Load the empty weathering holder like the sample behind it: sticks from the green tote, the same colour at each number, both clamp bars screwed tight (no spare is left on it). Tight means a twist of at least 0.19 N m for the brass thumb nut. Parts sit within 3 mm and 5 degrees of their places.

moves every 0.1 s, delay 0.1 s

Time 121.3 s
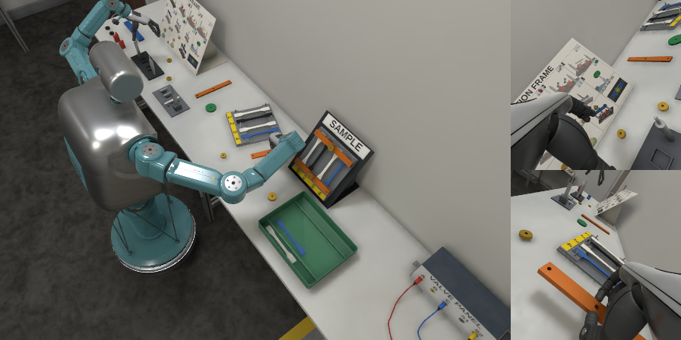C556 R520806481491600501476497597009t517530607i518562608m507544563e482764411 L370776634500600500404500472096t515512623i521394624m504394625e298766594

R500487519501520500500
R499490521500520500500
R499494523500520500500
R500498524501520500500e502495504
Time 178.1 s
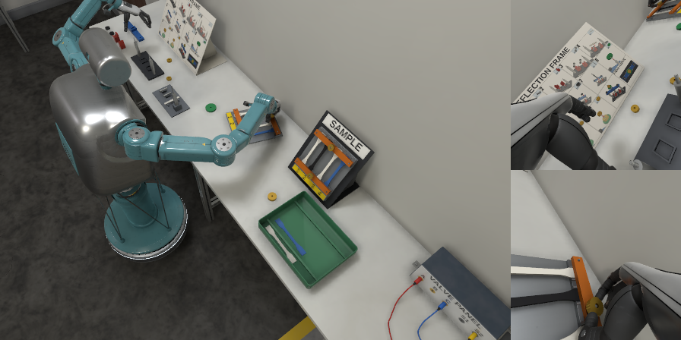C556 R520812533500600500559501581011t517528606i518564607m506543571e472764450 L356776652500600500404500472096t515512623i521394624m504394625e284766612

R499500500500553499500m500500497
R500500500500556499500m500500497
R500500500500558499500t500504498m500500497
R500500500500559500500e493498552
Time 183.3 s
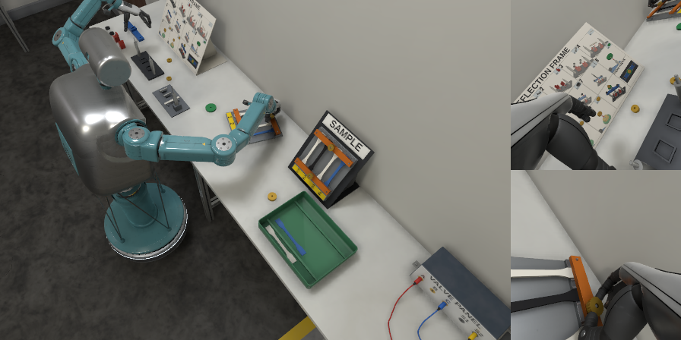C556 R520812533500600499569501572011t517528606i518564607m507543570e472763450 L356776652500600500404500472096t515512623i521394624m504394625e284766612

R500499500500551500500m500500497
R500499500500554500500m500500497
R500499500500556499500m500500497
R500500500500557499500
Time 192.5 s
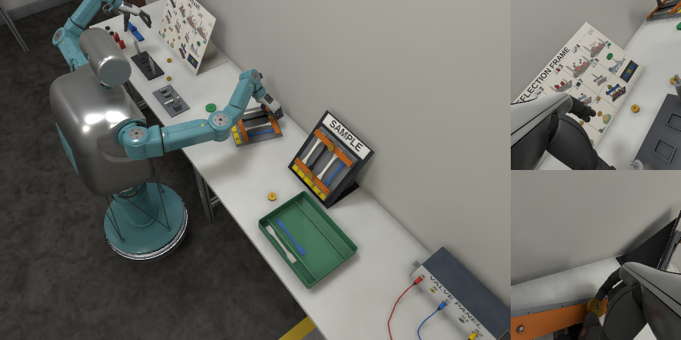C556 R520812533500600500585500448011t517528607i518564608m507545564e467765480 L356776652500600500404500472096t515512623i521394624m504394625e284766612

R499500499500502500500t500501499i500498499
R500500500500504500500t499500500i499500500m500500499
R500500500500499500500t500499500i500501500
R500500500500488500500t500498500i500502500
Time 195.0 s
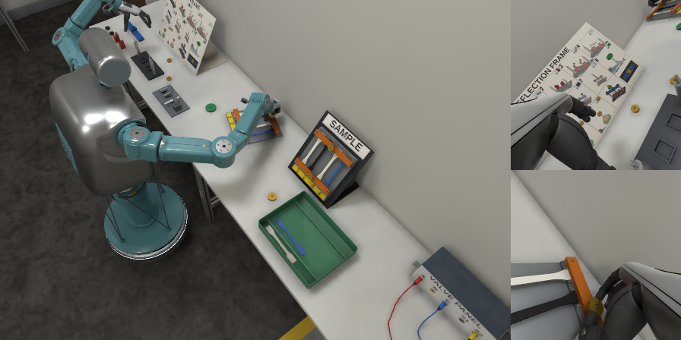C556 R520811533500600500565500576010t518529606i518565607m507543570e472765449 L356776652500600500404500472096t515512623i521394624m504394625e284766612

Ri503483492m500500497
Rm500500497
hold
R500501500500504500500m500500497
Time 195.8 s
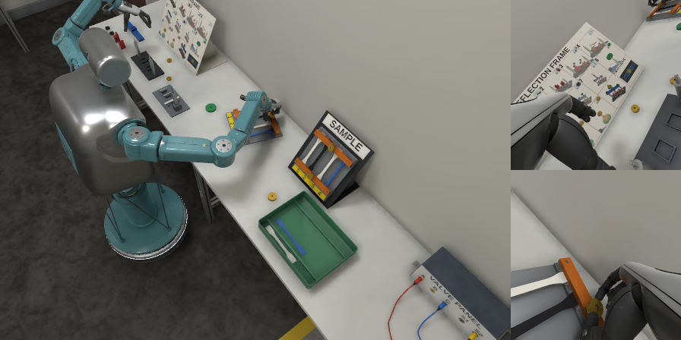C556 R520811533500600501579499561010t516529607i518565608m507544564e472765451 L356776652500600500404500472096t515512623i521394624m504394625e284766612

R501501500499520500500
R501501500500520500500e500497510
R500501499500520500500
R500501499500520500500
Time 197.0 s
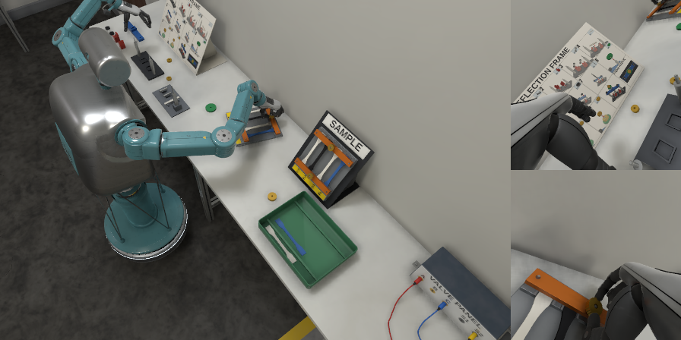C556 R520811533500600500600500505011t513529606i518564608m507545563e471765461 L356776652500600500404500472096t515512623i521394624m504394625e284766612

R500501501500507500500
R500501501500507500500
R500501501500507500500
R500501501500507500500
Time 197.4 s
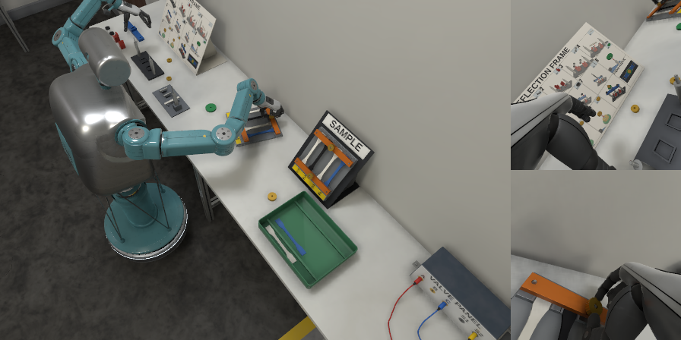C556 R520811533500600500600500496011t513529606i518564608m507545563e471765464 L356776652500600500404500472096t515512623i521394624m504394625e284766612

R500501501500507500500
R500501501500507500500
R500501501500507500500t509518491
R500501501500508500500e499496508
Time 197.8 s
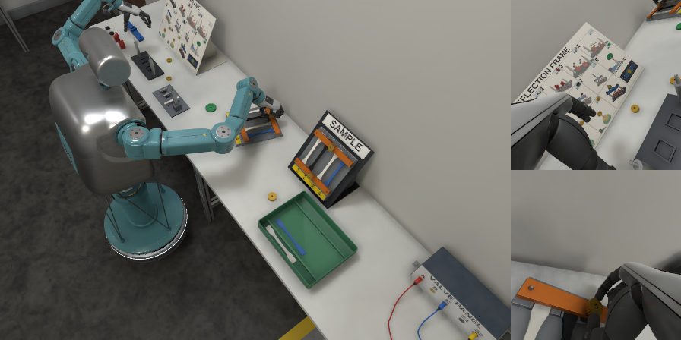C556 R520811533501600500599499487011t513529606i518564608m507545563e471765466 L356776652500600500404500472096t515512623i521394624m504394625e284766612

R500501501500508501500
R500501500500507501500
R500501500500507500500
R500501500499507500500
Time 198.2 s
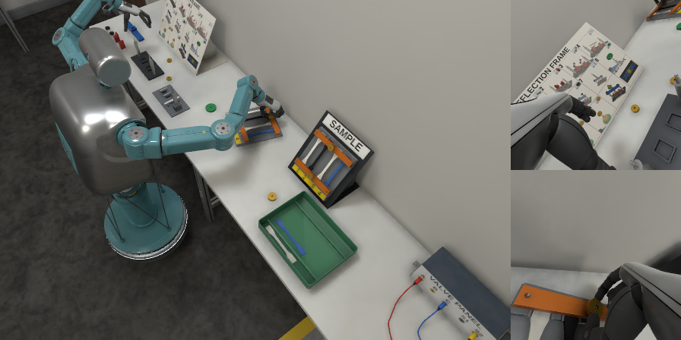C556 R520811533500600500597500478011t514529607i519564608m507545563e470764469 L356776652500600500404500472096t515512623i521394624m504394625e284766612

R500501500499507500500
R500501500500508500500t509519490i502485491
R500501500500508500500
R500501500500507500500
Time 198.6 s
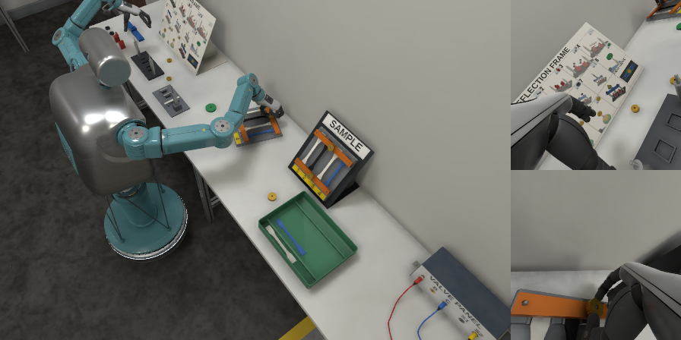C556 R520811533500600500595500469011t514529606i518565608m507545563e469764472 L356776652500600500404500472096t515512623i521394624m504394625e284766612

R500500500500507500500
R500500500500500500500
hold
hold
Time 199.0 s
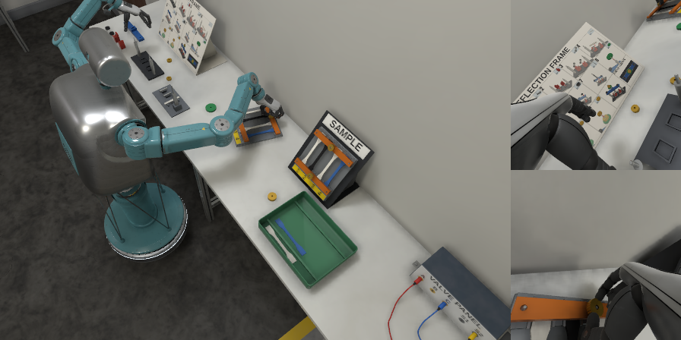C556 R520811533500600500595500468011t515529606i518565608m507545563e469764472 L356776652500600500404500472096t515512623i521394624m504394625e284766612

Rt509519491
hold
Rt508517492i502486493
Rt504508497i501493497
Rt499500500i501500500
Rt499499500i500501500
Rt499498500i499502500
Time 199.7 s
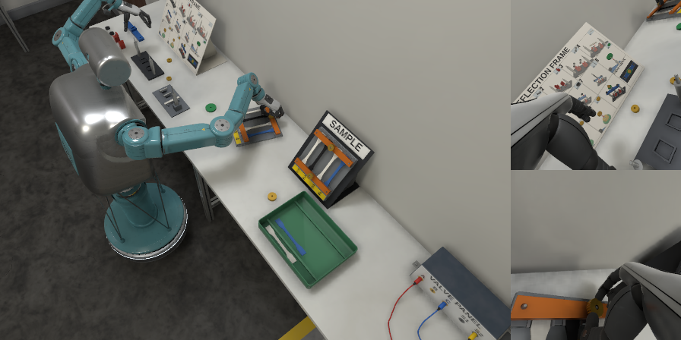C556 R520811533500600500595500467012t515528607i518565608m507545563e469764472 L356776652500600500404500472096t515512623i521394624m504394625e284766612

Rt500497500i499503500
Rt500496500i500504500
Rt500496500i500503500
Rt501498500i500502500m500499504
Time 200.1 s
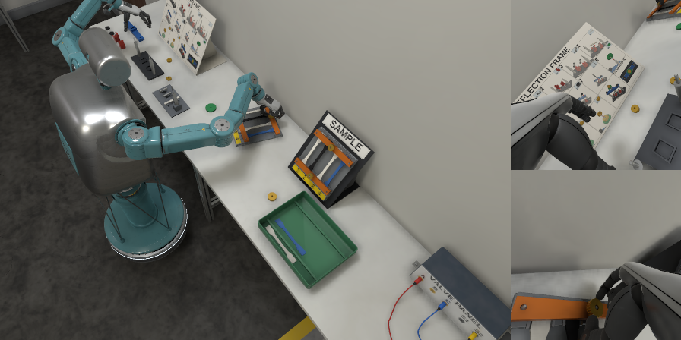C556 R520811533500600500594500467018t514524607i517569608m507545563e469764473 L356776652500600500404500472096t515512623i521394624m504394625e284766612

Rm500499506
Rt502500500m500500506
Rm500500506
Rm500499505
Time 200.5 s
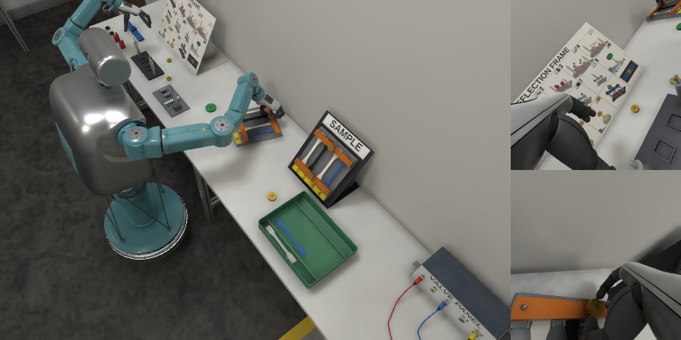C556 R520811533500600500594500467019t516523607i517570608m507544570e469764473 L356776652500600500404500472096t515512623i521394624m504394625e284766612

Rm499499504
hold
hold
R500499500m500500501
R500496500
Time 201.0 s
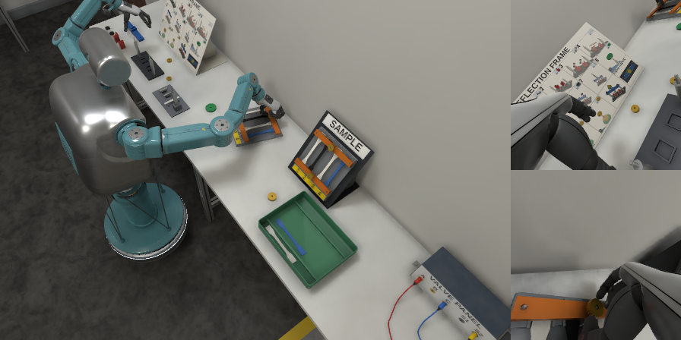C556 R520811533500600500594500467018t516523607i517570608m506543574e469764473 L356776652500600500404500472096t515512623i521394624m504394625e284766612

R498491501500499500500
R495486501500498500500t500499500i499502500
R489479504500495500500
R483472507500493500500
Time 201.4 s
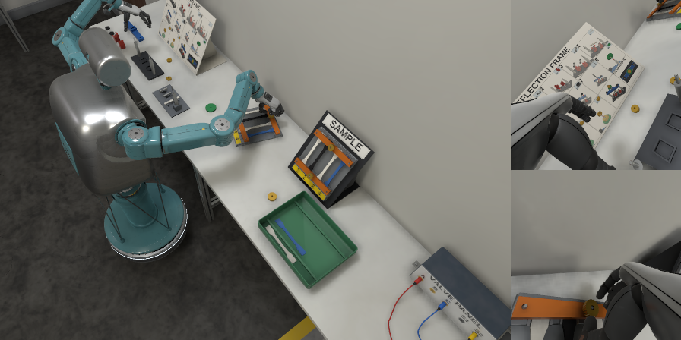C556 R518806534500600500595500470020t516523607i517571608m506543574e470762472 L356776652500600500404500472096t515512623i521394624m504394625e284766612

R475466509500490500500t500499500
R470463511500487500500
R467461513500486501500e501480498
R465461513500486501500
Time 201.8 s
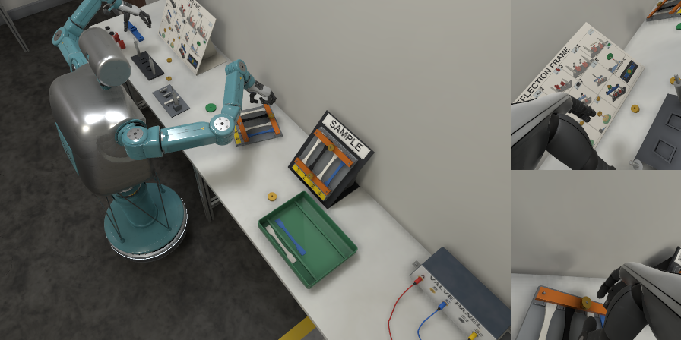C556 R506791538501600500599499487021t516522607i517572608m506543574e471756470 L356776652500600500404500472096t515512623i521394624m504394625e284766612

R463466514499486501500
R461472515499486500500e498482505
R457481517500485500500e497475504
R453489518500485501500e496477505
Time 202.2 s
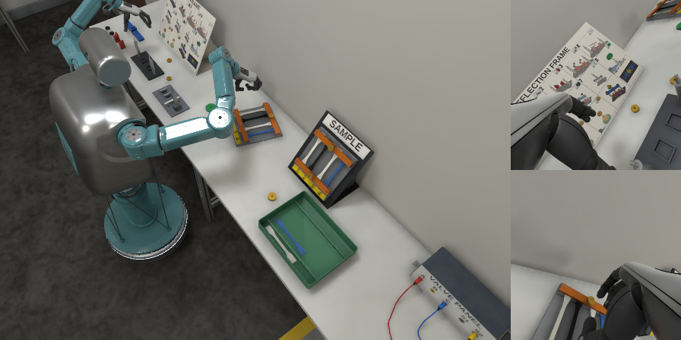C556 R489779545501600500600499508021t516522607i517572608m506543574e470747471 L356777652500600500404500472096t515512623i521394624m504394625e284766612

R451495518500486501500e495481508
R450499519500486501500e494485512
R450501519500486501500e493490516
R450500519500486501500e492495520
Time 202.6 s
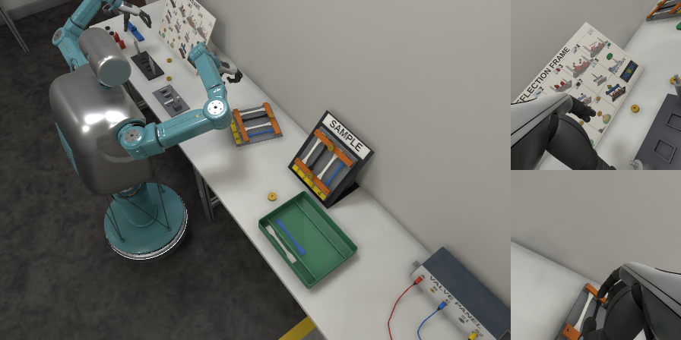C556 R468778553501600500596499529021t516522607i517572608m506543574e467741476 L356776652500600500404500472096t515512623i521394624m504394625e284766612

R450500519500486500500e491497522
R449501519500485500500
R449502519500485501500
R449502519500486501500e485488523
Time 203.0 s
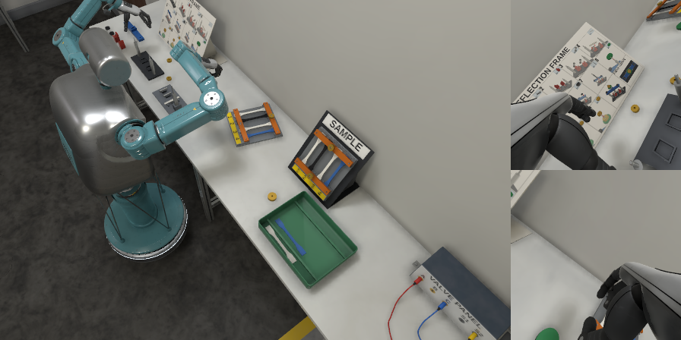C556 R447778560501600500588499548021t516522607i517572608m506543574e463740486 L356776652500600500404500472096t515512623i521394624m504394625e284766612

R450504520500486501500e482485524
R451506519500486500500
R455506517500487500500
R462506514500489501500
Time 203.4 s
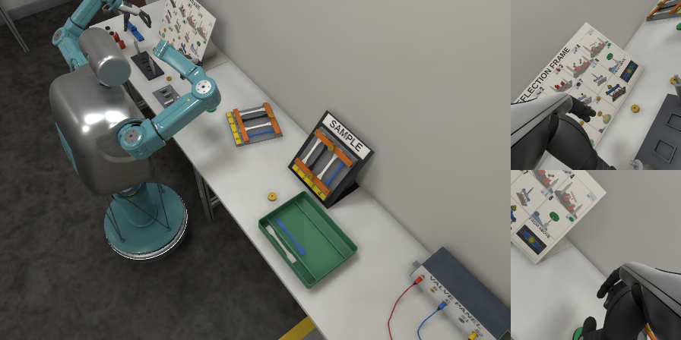C556 R429780567501600500578500563021t516522607i517572608m506543574e457736494 L356776652500600500404500472096t515512623i521394624m504394625e284766612

R473504510500492501500
R483502506501495500500
R492501503501497500500
hold
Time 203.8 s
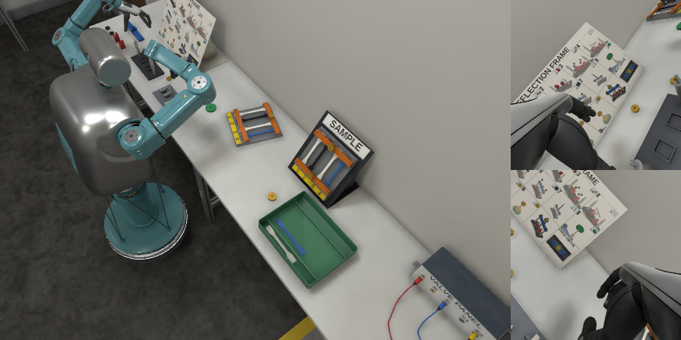C556 R418781571501600500571499571021t516522607i517572608m506543574e452737501 L356776652500600500404500472096t515512623i521394624m504394625e284766612

hold
R500500500
hold
B500504500
B500515500
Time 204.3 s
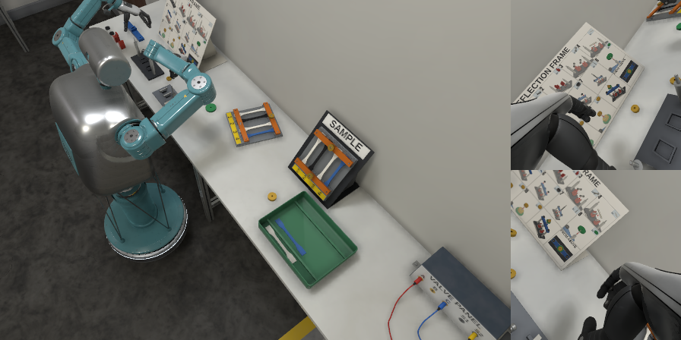C556 R418781572500600500570500571021t516522607i517572608m506543574e452737502 L356776652500600500404500472096t515512623i521394624m504394625e284766612

B500530500
B500544500
B500552500
B500555500
